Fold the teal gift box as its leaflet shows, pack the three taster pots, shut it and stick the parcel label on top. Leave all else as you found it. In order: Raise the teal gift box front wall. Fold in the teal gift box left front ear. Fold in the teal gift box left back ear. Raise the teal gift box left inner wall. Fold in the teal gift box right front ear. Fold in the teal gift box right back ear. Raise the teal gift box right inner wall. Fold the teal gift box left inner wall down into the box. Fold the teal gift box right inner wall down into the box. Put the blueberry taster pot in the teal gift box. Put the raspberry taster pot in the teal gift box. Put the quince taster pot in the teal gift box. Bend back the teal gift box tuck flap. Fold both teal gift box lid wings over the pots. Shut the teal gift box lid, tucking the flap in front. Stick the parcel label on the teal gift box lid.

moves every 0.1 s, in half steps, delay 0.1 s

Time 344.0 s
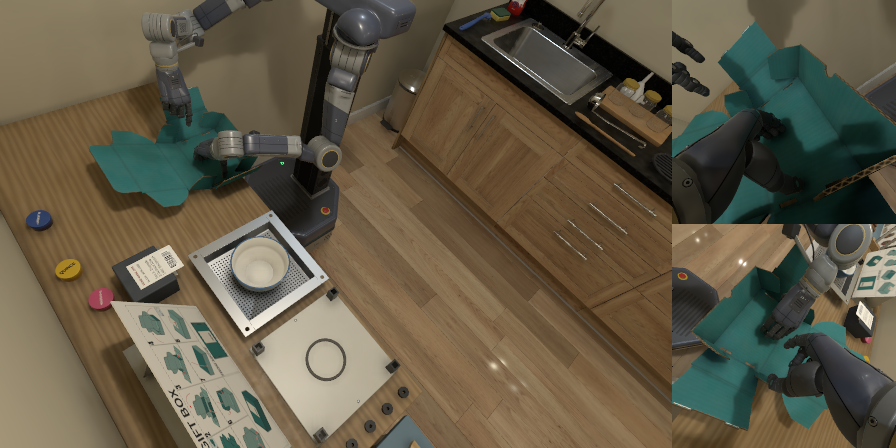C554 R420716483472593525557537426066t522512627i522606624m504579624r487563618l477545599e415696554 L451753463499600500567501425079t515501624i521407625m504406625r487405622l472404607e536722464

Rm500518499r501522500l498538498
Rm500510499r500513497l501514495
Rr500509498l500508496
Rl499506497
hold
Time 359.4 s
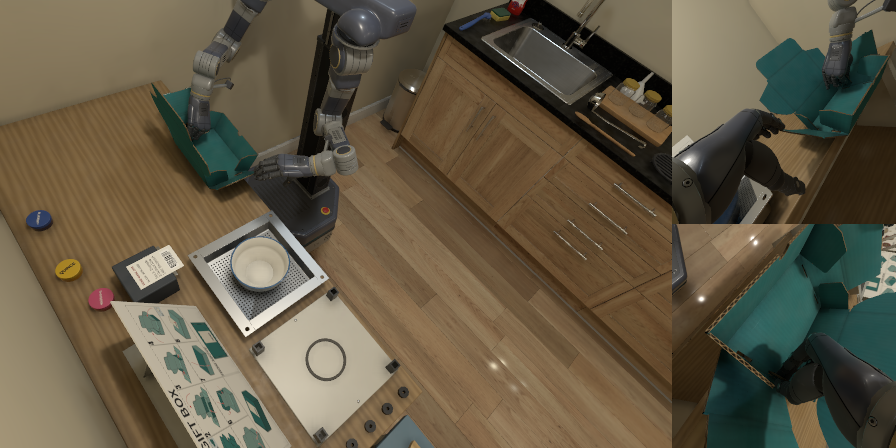C554 R425749491444583502546533418000t513535623i517549625m505550623r488548621l472590609e441723581 L498731440450587498587550505088t515505624i521402625m504402625r487402622l472402605e540729508

hold
L500498502
hold
hold
hold
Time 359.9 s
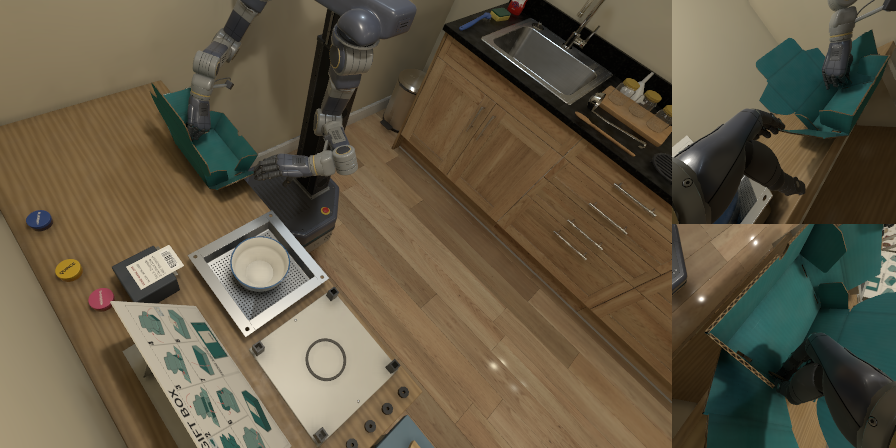C554 R425748491444583502546533418000t513535623i517549625m505550623r488548621l472590609e441723581 L497730440450587498587550505088t515505624i521402625m504402625r487402622l472402605e540729508

hold
hold
Rt503516495
Le510500503
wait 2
Le510502501
hold
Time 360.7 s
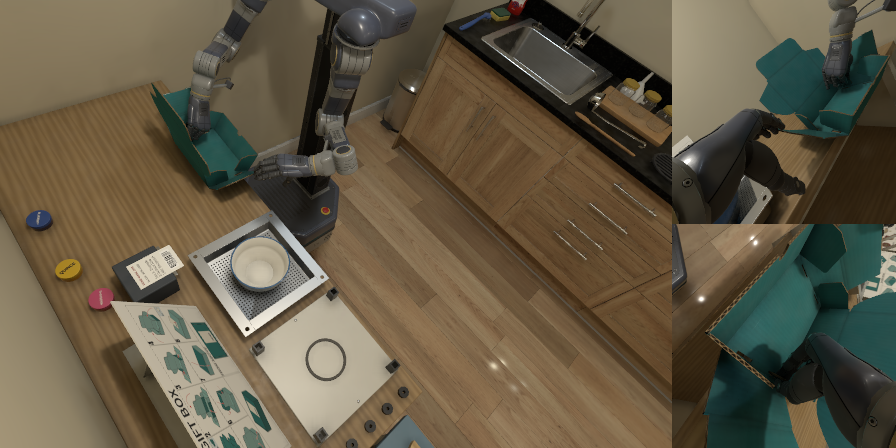C554 R425749491444583502546533418000t513535624i517549625m505550623r488548621l472590609e441723581 L498731440450587497587550505088t515505624i521402625m504402625r487402622l472402605e542729508

Rt502516494
Le510500501
hold
L497502508
L489504522500498500500e518494530
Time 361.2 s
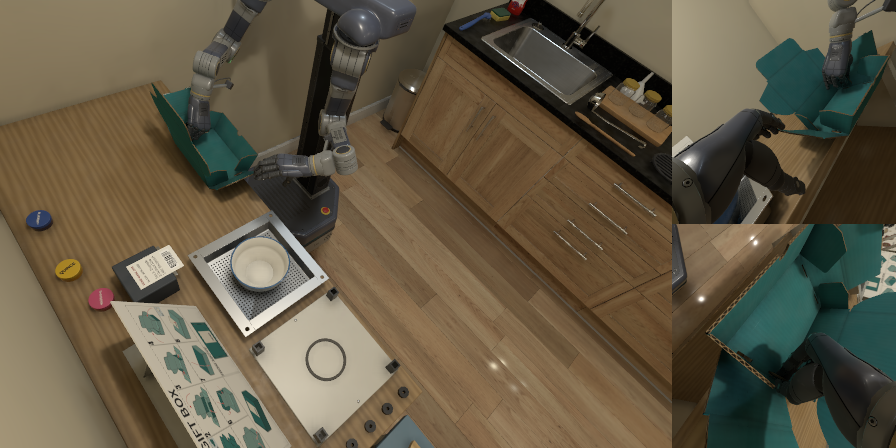C554 R425749491444583502546533418000t513535623i517549625m505550623r488548621l472590609e441723581 L497731440450587497587550505088t515505624i521402625m504402625r487402622l472402605e544729509

L477502538500496500500
Rt502515495i502487494 L468496549499494496500
L461488556499494494500
L458484560501492494500
L458486560503490492500
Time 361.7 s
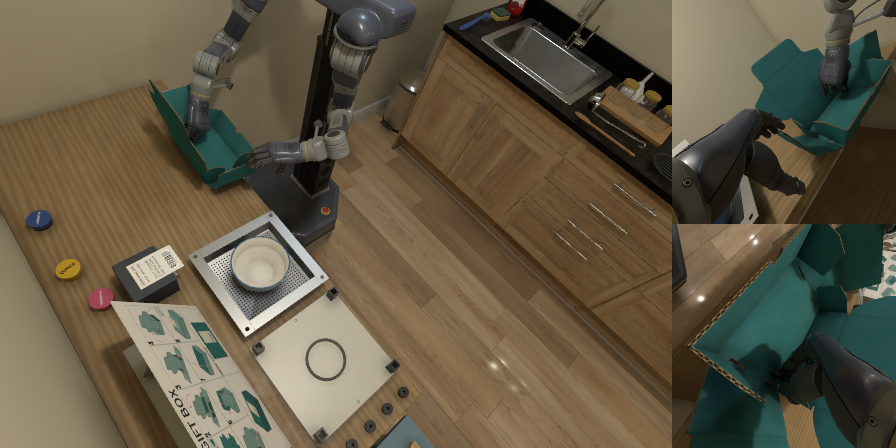C554 R425749491444583502546533417000t513535624i517549625m505550623r488548620l472590609e441723581 L489728453453588494587547511088t515505624i521402625m503401625r487402622l472402605e552725523

Rt500515495i502486494 L458490560501488492500
L462496558501488494500
L465504551501488496500
Rt498518493i494491495 L470514545500490498500
L475524536498494502500
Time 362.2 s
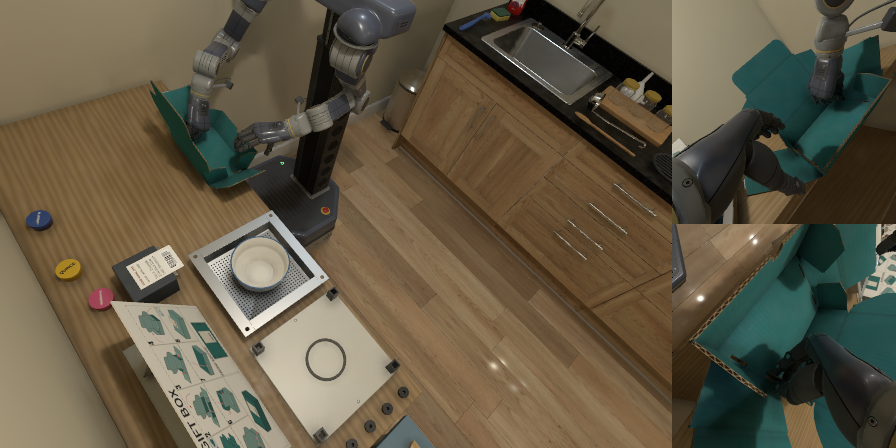C554 R425748491444583502546533417001t514533624i524547624m505550623r488548620l472590609e441723581 L478729467459591490588542521088t515505624i521402625m504402625r487402622l472402605e564716535

Rt500519493i496490495 L480530529497496508500
Rt502517495i500488495 L483534523498498512500
L488530518498500512500
L495516509
hold
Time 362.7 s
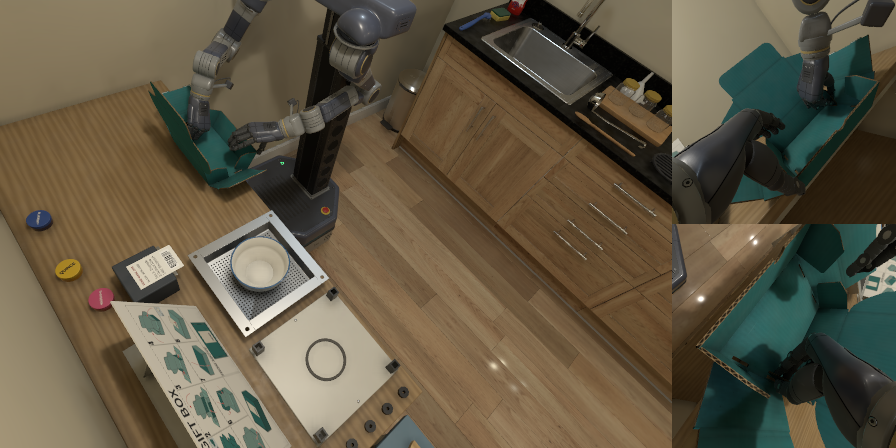C554 R425748491444583502546533417000t513534624i521549625m505550623r488548620l472590609e441723581 L473736472452587488584549522088t515505624i521402625m504402625r487402622l472402605e570711539

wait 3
Rt503517494i499487494
L502500500
hold
hold
R502502502499500504500 L495502511499500504500t500498500i500502500m500502500r500502500
R503506504495500507500 L490504517497500506500t500489500i500511500m500511500r500510500l500507503e507490509
R505506503493500507500 L491504511497502508500t500489500i500511500m500512500r500511500
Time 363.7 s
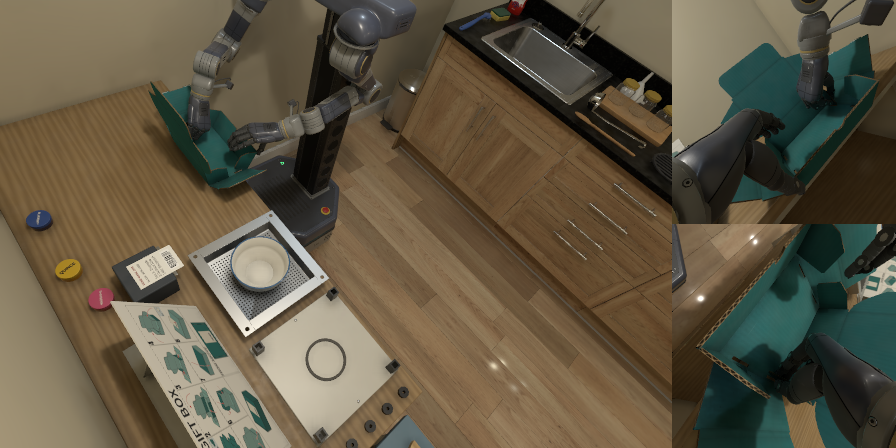C554 R425749491442582501545533417000t513534624i519549625m505550623r488548620l472590609e444724582 L473737473451586487583551521085t515503625i521404626m504404625r487403622l472402606e571710540

R505506503493500507500 L494504501499504508500t500489500i500511500m500512500r500511500l501508503
L495504497499506508500t500499500i500499500m500499500r500503500l501505501
L495504497497506508500t500490500i500502500m500499499
R502500500500500502500 L494502497497506510500t501477498i500509500m500502499l500501500
L494502499499506510500t502467495i499515499m500507499
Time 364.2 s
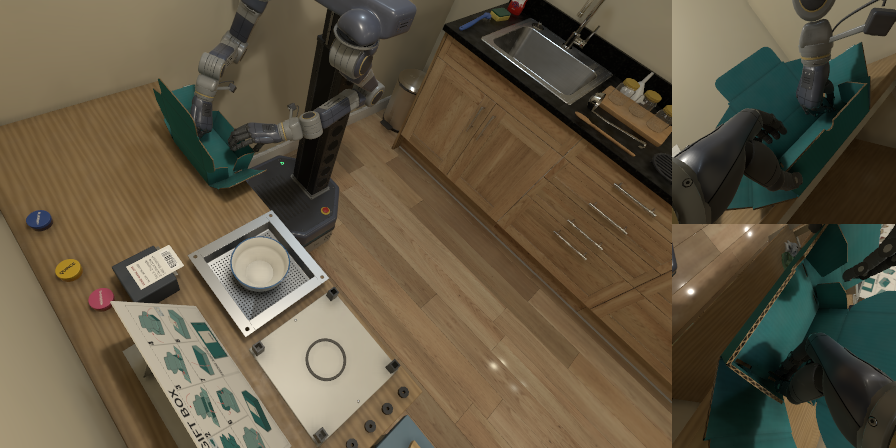C554 R426750491439580498544531416000t513534624i519549625m505550623r488548620l472590609e448725584 L470738474443582488580558517061t515490625i521415626m504413625r487414622l473412609e573711537

L496502499499506508500t501477496
L496502499497506508500t499515501i500496500m500502501r500505500l500504500
L494502499497506508500t498527503
L494502499499506508500l500503500
L494500497t500506500
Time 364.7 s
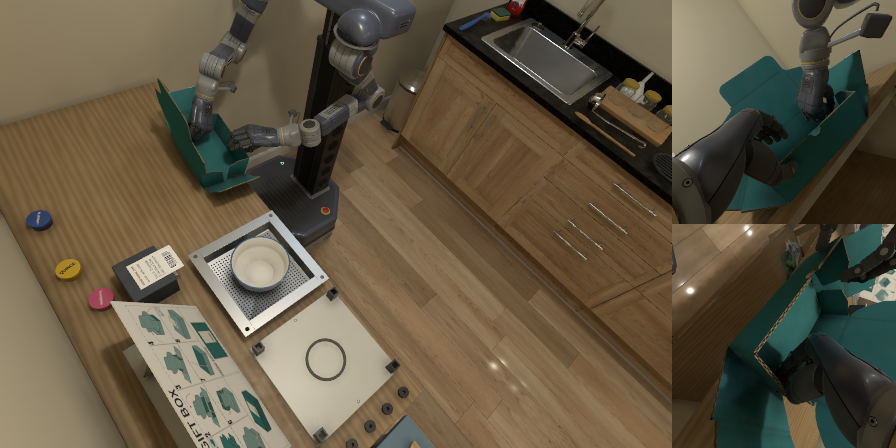C554 R426750491439579498544531416000t513534624i519549625m505550623r488548620l472590609e448725584 L468738473436576490576565511053t515487625i521420625m504419625r487418622l473416609e573714534

L493500495500504502500t500498500
L497500496500504500500
Lt500496500
Rt504516494
hold
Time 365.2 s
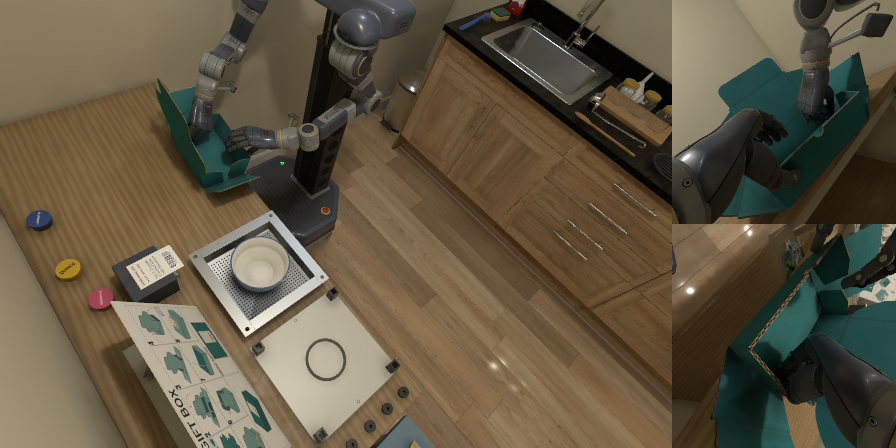C554 R426750491439579498544531416000t513534624i519549625m505550623r488548620l472590609e448725584 L467738472435576492575566509055t515489625i521419625m504419625r487419622l473416609e572715532

L502500498500502500500t500500499i500497500m500497500r500497500l500497500
L510508483499514496500t500501500
L518514469499528492500
L516512468501534490500t500501500
L509506475500534488500t500501500
L503502479498532488500
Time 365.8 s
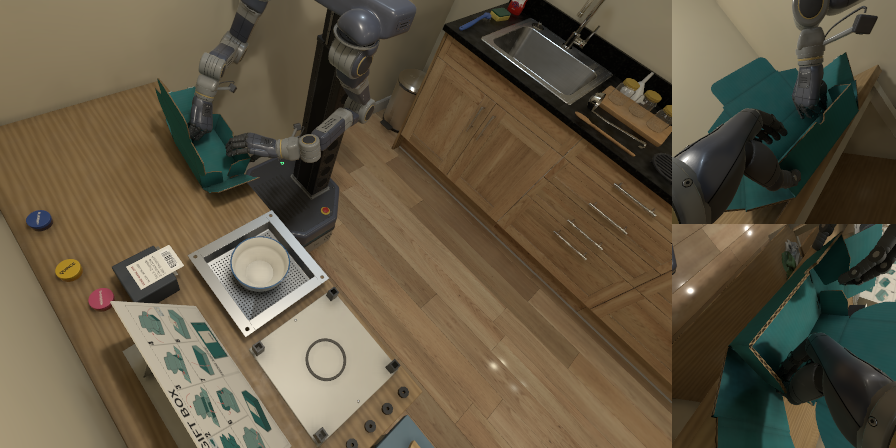C554 R426750491439579498544531416000t513534624i519549625m505550623r488548620l472590609e448725584 L470741466439579505579561493059t515490624i521416625m504416625r487416622l473413609e562724520

R500500502 L500500482499532490500
L496500482499534494500t499500500
L494502483500536498500
L492502483500538500500
L490502483500536500500
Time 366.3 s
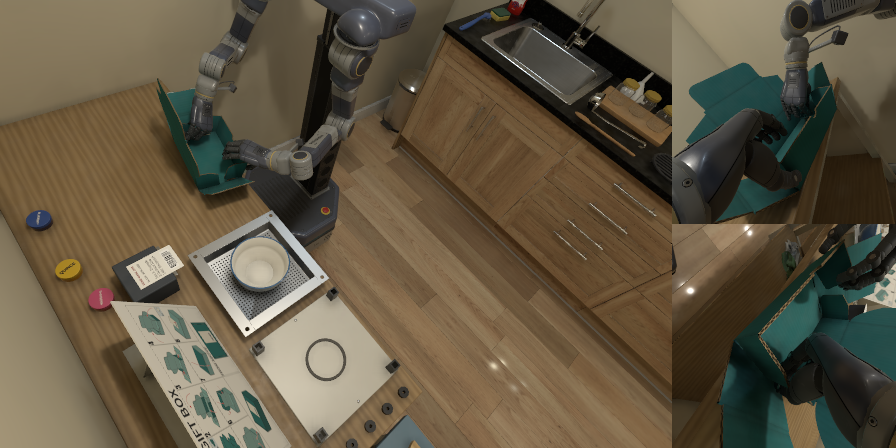C554 R426750491439579498544531416000t513534624i519549625m505550623r488548620l472590609e448725584 L469742462449583523576556467059t516491624i521416625m504416625r487416622l473413609e545730502

L488504484502536502500
L484506484505536503500
L480506485505534505500
L478506485505534507500t498499500
L476506485507534509500
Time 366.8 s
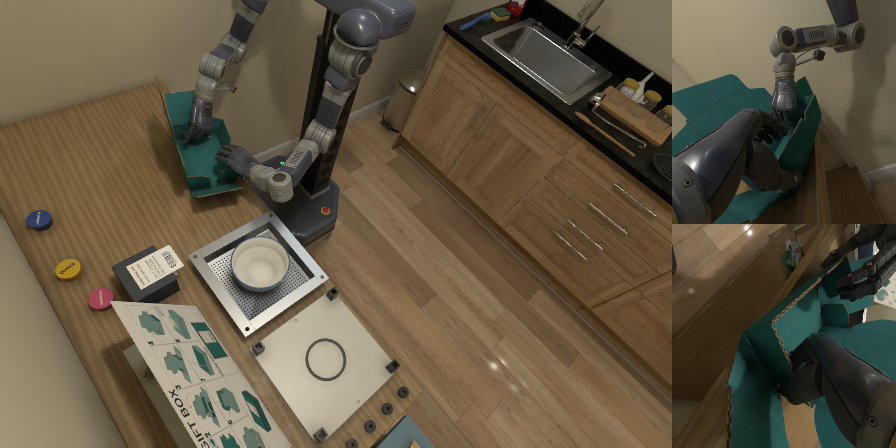C554 R426750491439579498544531416001t513534624i519549625m505550623r488548620l472590609e448725584 L465743458457580542558560445060t516491624i521416625m504416625r487416622l473413609e529728485

L476506485507532509500e472476429
L487504492505520503500t499498500e493484450
hold
hold
hold
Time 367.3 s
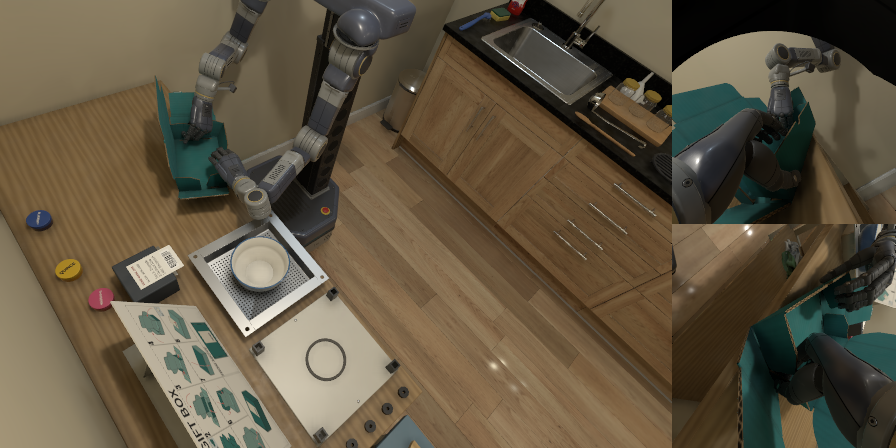C554 R426750491439579498544531416001t514534624i519549625m505550623r488548620l472590609e448725584 L461744456462576553544565438059t514490624i521416625m504416625r487416622l473413609e525725476

L500500502
hold
Lt500499500
L500500502
hold
L500500502
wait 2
L513486504t500499500i500501500r500505500l500505500e514504498
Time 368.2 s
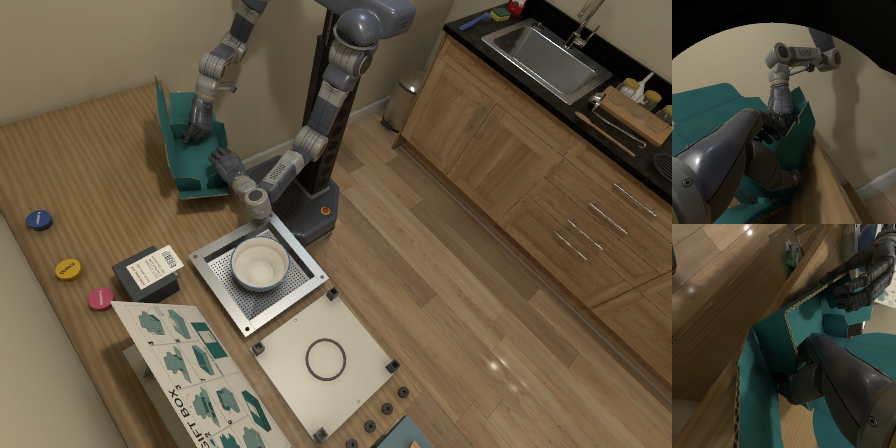C554 R426750491439579498544531416001t514534624i519549625m505550623r488548620l472590609e448725584 L461745456462576553545565439059t515490624i521416625m504416625r487416622l473413609e525725476

L521470507t501490500i500505500m500503500e528506498
L519450507t502478497i500511499m500506499e527504494
L507436507498502498500t503467492i500517497m500510498l500501500e516498488
L491444507491504495500t499502500i500501500m500501500e505492477
L475462506483506490500t498518503i500493501m500499501e496488468
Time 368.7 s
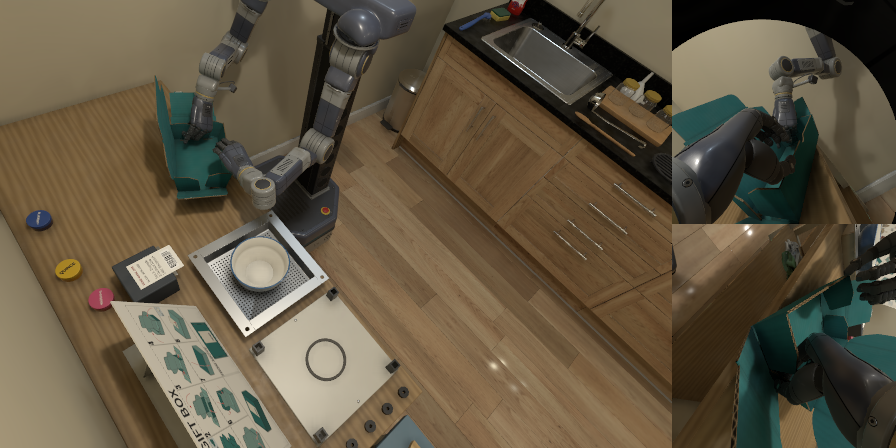C554 R426750491439579498544531416001t514534624i519549625m505550623r488548620l472590609e448725584 L463732457464578551545562436023t517465621i521430624m504424624r487421622l473419609e531725473

L464482503476508487500t498520503e489484461
L456498502473508483500e484478456
L454504500472508484500t500502500
L454506500470510484500
L454506502470510484500
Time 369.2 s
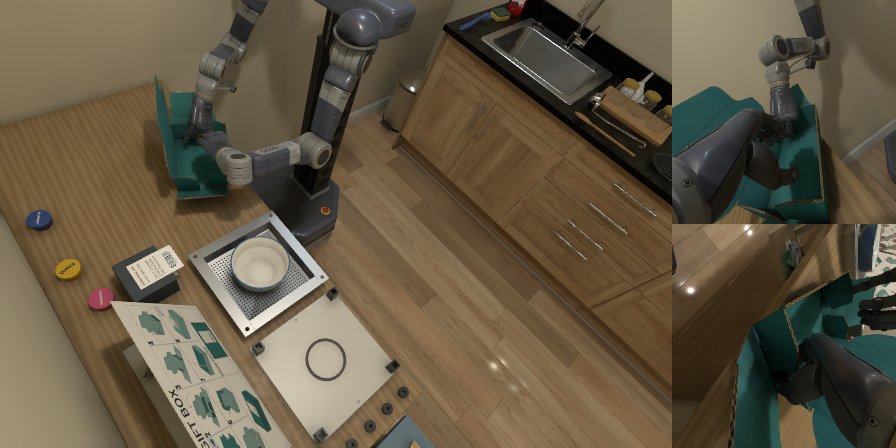C554 R426750491439579498544531416001t514534624i519549625m505550623r488548620l472590609e448725584 L452731456481593531546536419049t515485624i521421625m504421625r487421622l473419609e525719463

L456510504472508484500
L460526502472506484500
L466544501472504486500
L476556499476502487500
L483564496481500491500
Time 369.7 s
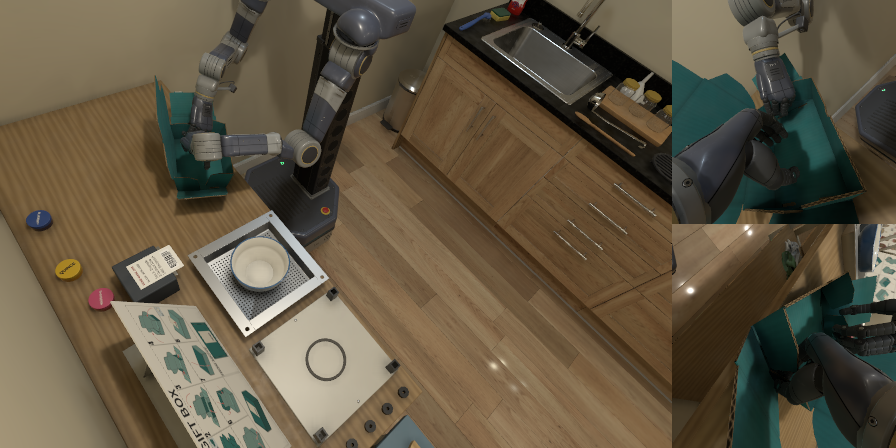C554 R426750491439579498544531416001t514534624i519549625m505550623r488548620l472590609e448725584 L442741455498600506545507411049t515485624i521421625m504421625r487421622l473419609e517714459

L491562495489500495500
L500554498496500499500
L502540500
L502526500
L502516500
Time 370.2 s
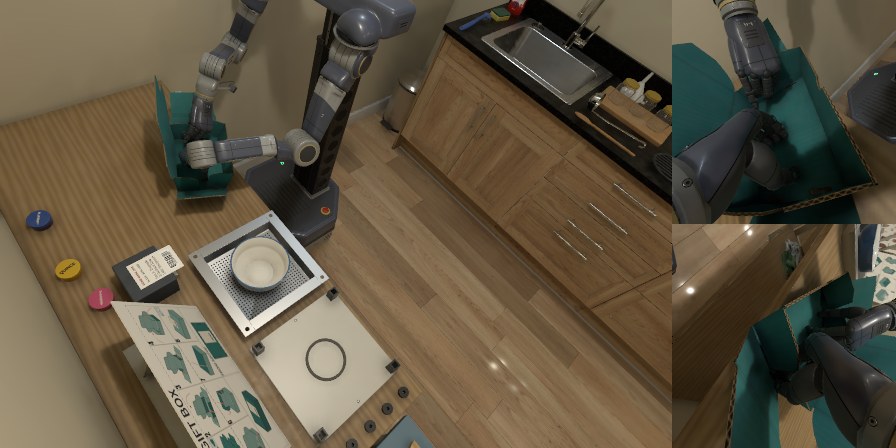C554 R426749491439579498543531416001t514534624i519549625m505550623r488548620l472590609e448725584 L441753454500600501545501411049t516485624i521421625m504421625r487421622l473419609e517715460

L504516501
L509516507502494500500
L518514516502486500500m500499500
L528514526502478500500i501499501
L535514534502474500500t504499501
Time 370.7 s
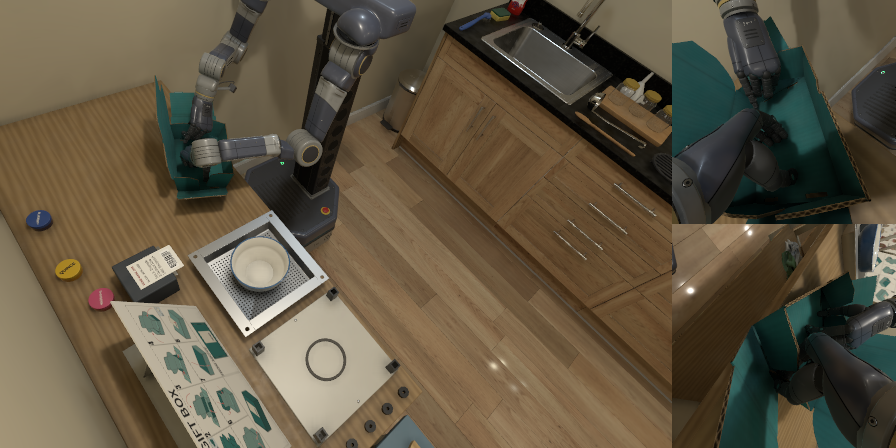C554 R426750491439579498544531416001t514534624i519549625m505550623r488548620l472590609e448725584 L443753456499600500554501416049t510486624i520423625m504421625r487421622l473419609e521719464

L538514539502472498500t506498501
L536516541502472498500
Rt502516495i500486493 L532516544504472497500t507498500i502497500
L530516544504472497500t508498500i502496500
L526514543504474497500t510497500
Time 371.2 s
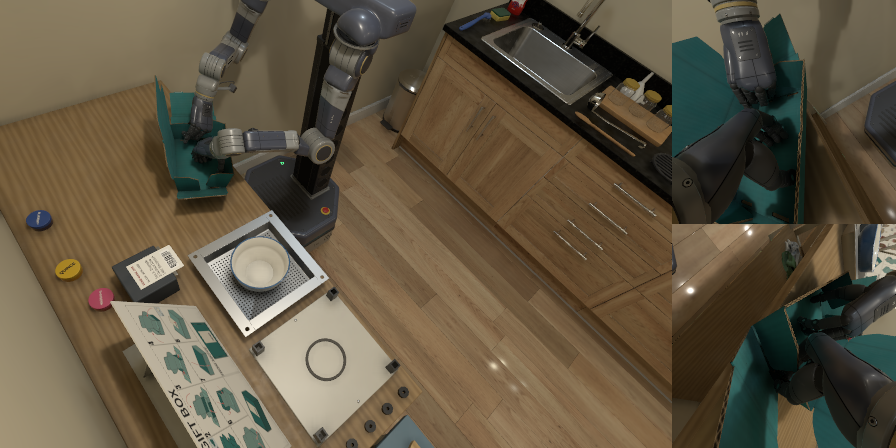C554 R426750491439579498544531416001t514533624i520548625m505550623r488548620l472590609e448725584 L450753466498600499574501433050t510487624i521422625m504421625r487421622l473419609e533727478

L524514539504478497500t511497501
L517514532502482498500t511496501i501497501
L511514525504488497500t511495501
L506514515504496499500t512495501i500496501
L503516508504502499500t512494500
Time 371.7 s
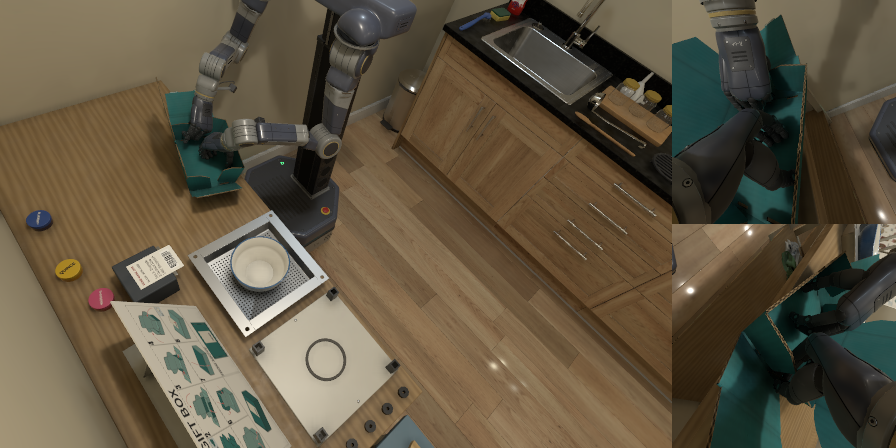C554 R426750491439579498544531416001t514533624i520548624m505550623r488548620l472590609e448725584 L453753471498600499582501443051t512488625i522423626m504421625r487421622l473419609e537729485

L503516506t513493500
Li499495500
hold
Lt512492500
L505514507
L504506501t508494500i499499500
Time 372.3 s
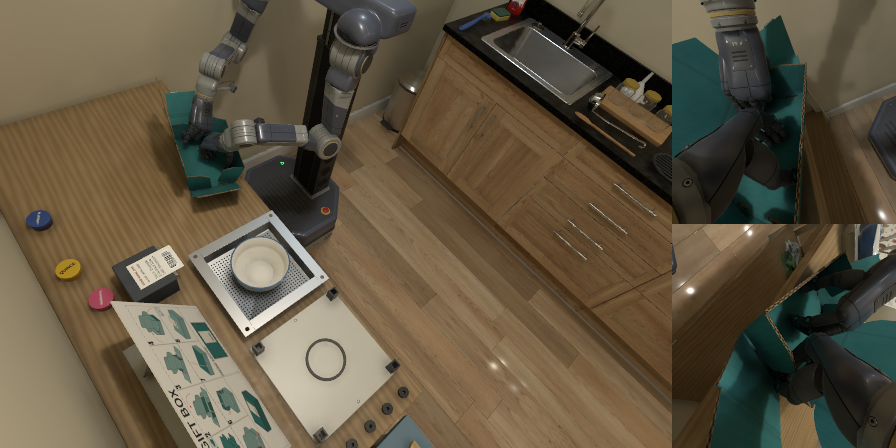C554 R426750491439579498544531416001t514533624i520548624m505550623r488548620l472590609e448725584 L453753470499600499581500442052t514487625i521419626m504421625r487421622l473419609e537728484

L505498495t503493499i499503500m500501500
L512496498502498500500t500491499i500506500m500502500
L519494503500494500500t497502500i500502500m500500501
L522494511500490502500m500499500
Rt503518494i499487494 L523498519500486502500t499507501
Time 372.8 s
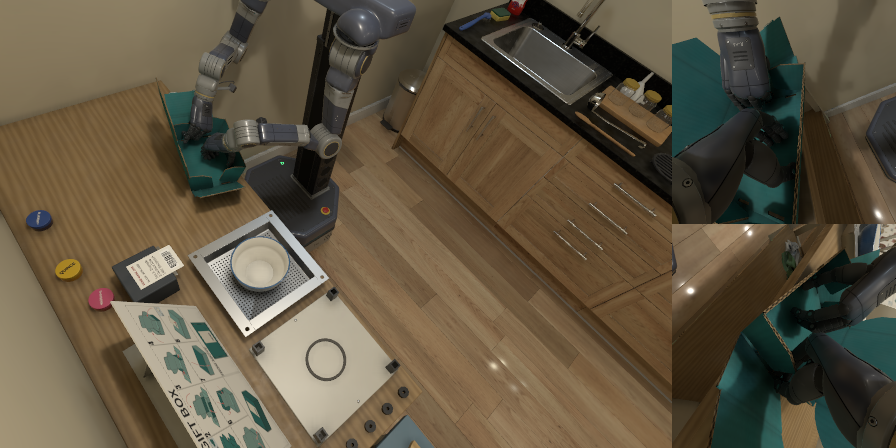C554 R426750491439579498544531416001t514533624i520548624m505550623r488548620l472590609e448725584 L456752471499600500583501445044t514481624i521422626m504421626r487421622l473419609e539729487

L524500525500484500500t501507500
L522500531502484500500
L521500533502486500500t503507500
Rt504516495 L517502532500488498500t504506501
L514502526500490498500t505506501
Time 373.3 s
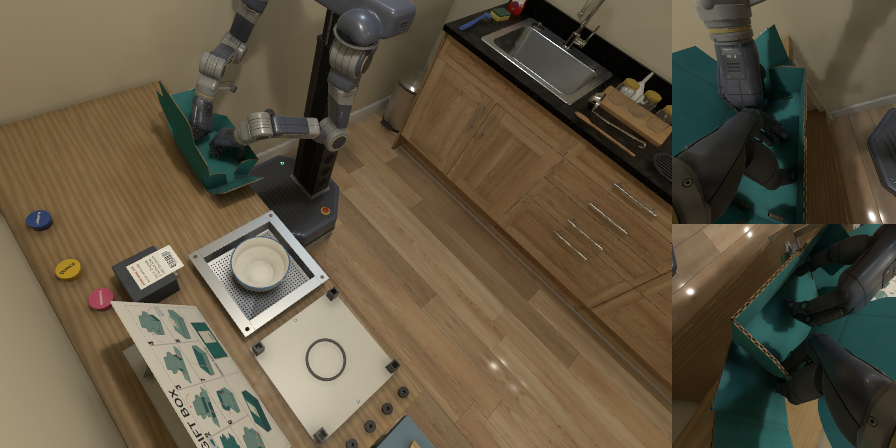C554 R426749491440580497544531416000t513534624i520548625m505550623r488549621l472590609e448725584 L461751478499600500590501457048t511484624i521422626m504421625r487421622l473419609e545730498

L509502521t506506501
L503494504t506506501
L496484486t506506500
L495472480500502500500t504504500
L497458480500504500500t499498500
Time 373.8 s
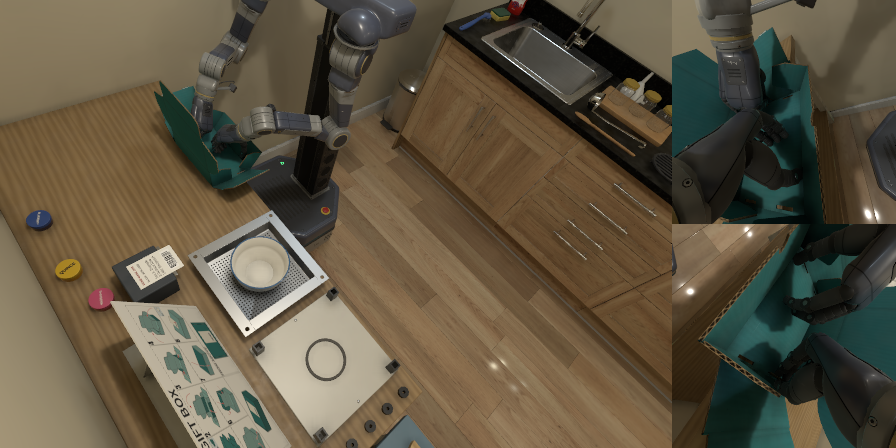C554 R426750491439580498544531416000t513534624i520548625m505550623r488549621l472590609e448725584 L461748478499600500591501458054t519490625i521422626m504421625r487421622l473419609e545730496

L501444480500506500500t497496500
L503434479500506500500t497496500
Rt505516495i500487494 L507428479500506500500
L511432478500506500500
L508458487
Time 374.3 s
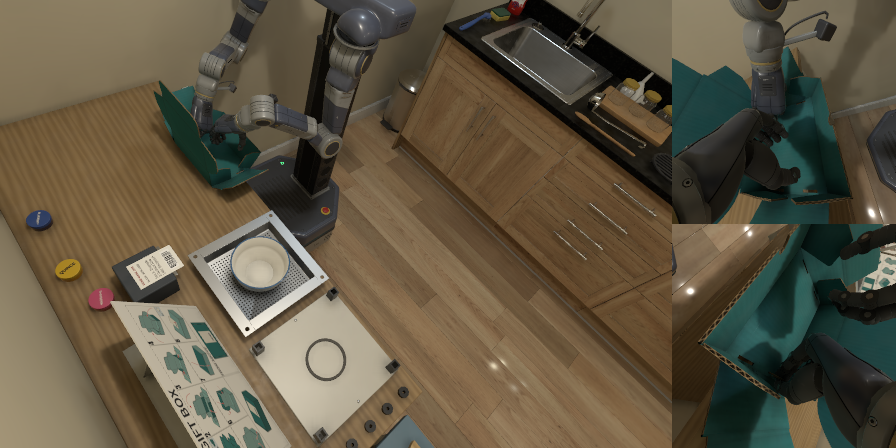C554 R426750491439580498544531416000t513534624i517548624m505550623r488548621l472590609e448725584 L463731472499600500588501453050t515486625i521422626m504421625r487421622l473419609e536728483

L504486497
hold
hold
L522490483503494506500t500504500i500495500m500496500r500496500l500496500
L543482464503488510500t500512500i500487500m500487500r500487500l500488498
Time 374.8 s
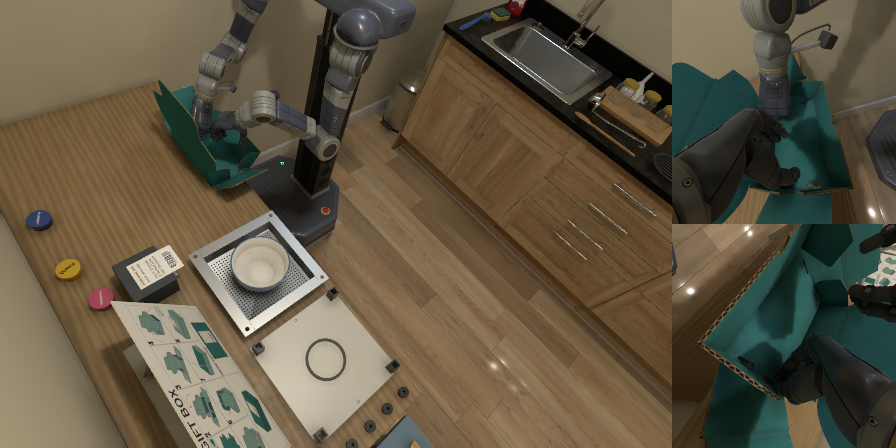C554 R426750491439579498544531416000t513534624i517548624m505550623r488548621l472590609e448725584 L466727468497600502590504456055t515488625i521418626m504418625r487418622l472416609e536728482

L551478461504486512500t500518500i500482500m500482500r500483500l500484496
L551478461504486512500r500486499
L551480459504486512500
L551480461504486512500
L551480461504486512500
